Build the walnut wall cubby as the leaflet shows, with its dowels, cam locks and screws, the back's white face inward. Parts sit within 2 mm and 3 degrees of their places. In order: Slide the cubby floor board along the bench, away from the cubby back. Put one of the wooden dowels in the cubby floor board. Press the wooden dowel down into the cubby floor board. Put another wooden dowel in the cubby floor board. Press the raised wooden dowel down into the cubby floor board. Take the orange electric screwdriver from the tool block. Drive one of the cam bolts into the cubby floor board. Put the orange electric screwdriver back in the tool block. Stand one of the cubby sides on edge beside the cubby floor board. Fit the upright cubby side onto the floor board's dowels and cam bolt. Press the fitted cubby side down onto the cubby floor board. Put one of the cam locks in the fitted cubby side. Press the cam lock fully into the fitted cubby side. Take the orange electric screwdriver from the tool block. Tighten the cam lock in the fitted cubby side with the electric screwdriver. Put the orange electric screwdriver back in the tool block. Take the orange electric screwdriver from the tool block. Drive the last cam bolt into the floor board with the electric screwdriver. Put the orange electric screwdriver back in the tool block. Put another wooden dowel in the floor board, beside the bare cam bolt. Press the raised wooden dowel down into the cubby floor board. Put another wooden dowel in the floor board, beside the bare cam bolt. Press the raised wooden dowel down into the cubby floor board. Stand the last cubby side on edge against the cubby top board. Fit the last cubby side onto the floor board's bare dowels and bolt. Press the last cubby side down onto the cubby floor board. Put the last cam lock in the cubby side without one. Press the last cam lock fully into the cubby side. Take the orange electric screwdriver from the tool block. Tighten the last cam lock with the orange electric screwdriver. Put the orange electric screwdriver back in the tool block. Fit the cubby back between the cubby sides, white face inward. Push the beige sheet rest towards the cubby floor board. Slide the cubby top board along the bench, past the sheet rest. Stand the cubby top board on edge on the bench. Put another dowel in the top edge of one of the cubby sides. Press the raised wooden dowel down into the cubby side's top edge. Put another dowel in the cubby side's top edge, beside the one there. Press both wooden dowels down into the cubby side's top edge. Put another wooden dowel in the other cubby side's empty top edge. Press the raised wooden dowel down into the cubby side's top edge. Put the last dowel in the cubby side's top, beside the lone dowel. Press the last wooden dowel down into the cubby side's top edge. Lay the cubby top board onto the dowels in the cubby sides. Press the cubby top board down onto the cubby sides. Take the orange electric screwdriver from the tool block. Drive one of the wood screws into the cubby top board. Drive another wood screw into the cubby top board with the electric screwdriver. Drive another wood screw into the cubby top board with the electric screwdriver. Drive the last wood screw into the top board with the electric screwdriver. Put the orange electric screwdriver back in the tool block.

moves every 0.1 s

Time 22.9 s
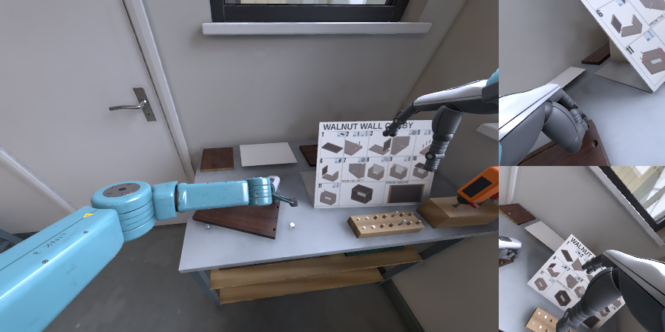C542 R582550322500600500499500600096t515488623i521606624m504606625e630539257 L525626347525597506485511402000t521456580i517450625m506456575e440571297 E500542

E481499
E452497
Li500497501 E419494
Li499497501 E397492
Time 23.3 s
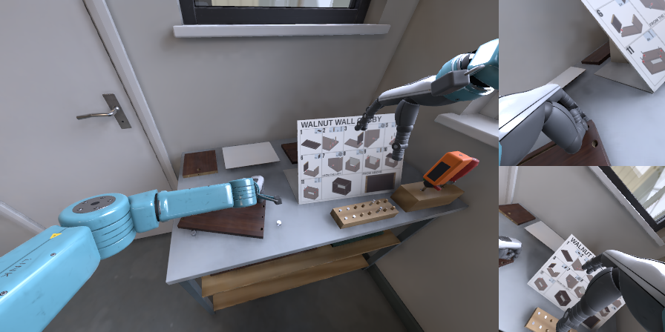C542 R571550330500600500488500599096t515488623i521606624m504606625e626539272 L512626349524597509496511401000t521456580i517451625m506456575e433571289 E494542

Li500502500 E392491
E408493
E440495
hold
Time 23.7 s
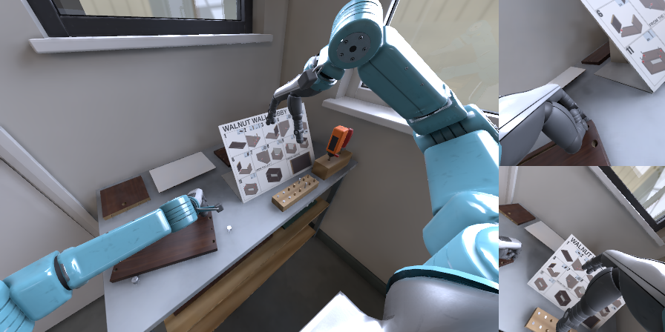C540 R519551351500600500445500584096t515488623i521606624m504606625e594540323 L458627341518597519541511409000t521456580i517451625m506456575e413571253 E467539

hold
hold
Li500502499
hold
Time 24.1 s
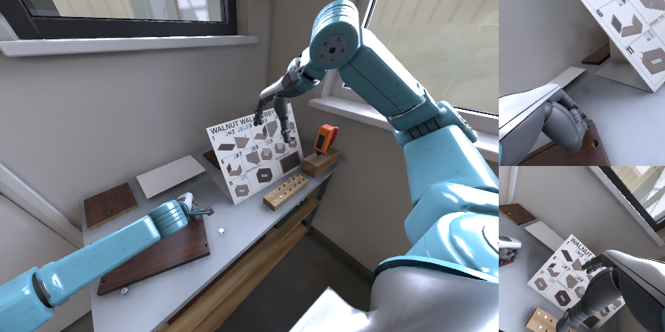C539 R514551351500600500442500581096t515488623i521606624m504606625e591540327 L453627339517597520544511411000t521456580i517451625m506456575e413572249 E465539

Li500503499
hold
Ri499500500m500495500
Ri497500500m500471496 Li500502499
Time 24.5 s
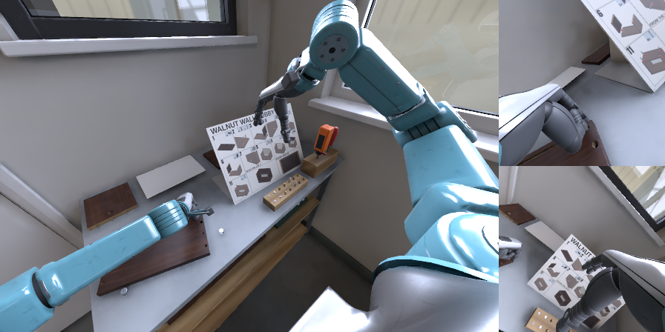C539 R514551351500600500442500581096t515488623i521606624m504605625e591540327 L453627339517597520544511411000t521456580i517452625m506456575e413572249 E465539

Ri495500500m501447477
Ri495500500m502448460
Rm502470456 Li500503499
Rm501490472 Li500502500
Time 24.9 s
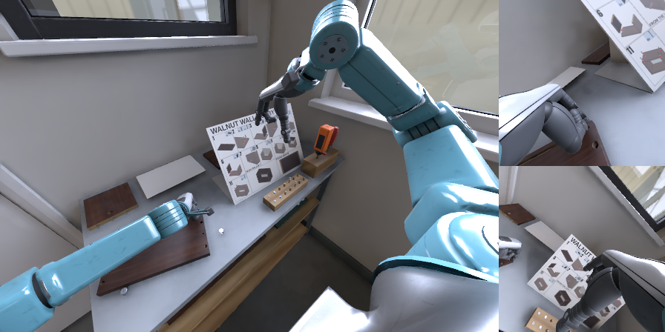C539 R514551351500600500442500581072t515488623i516605624m506546587e591540327 L453627339517597520544511411000t521456580i517453624m506456575e413572249 E465539

Rm500499489
Rm500499496 Li500501500
hold
Ri500498501 Li500499500
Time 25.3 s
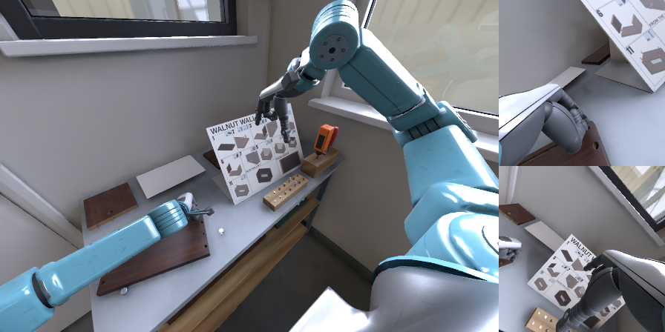C539 R514551351500600500442500581072t515488623i515605624m506544574e591540327 L453627339517597520544511411000t521456580i517453624m506456575e413572249 E465539

R503505503500501500500t500506502i500489502 L500497502
R509512507500503500500t500511501i500483501 L499493504i500501500
R516522512500506500500t500511501 L497483501501501500500i500499501e494488502
R522532517500509500500t500511500i500490500 L495473496501502501500i500500501e486483498
